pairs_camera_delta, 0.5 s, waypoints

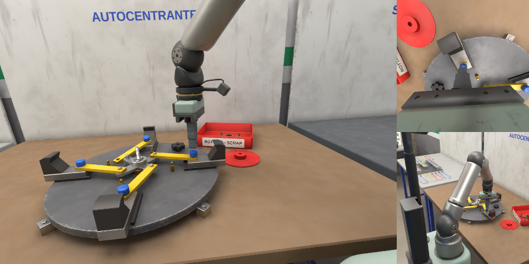R -15 31 528, 5 95 30, -24 30 -92, 0. Camera 287, -5 -95 -30

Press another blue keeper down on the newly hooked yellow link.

position x=+1 y=+21 z=+7
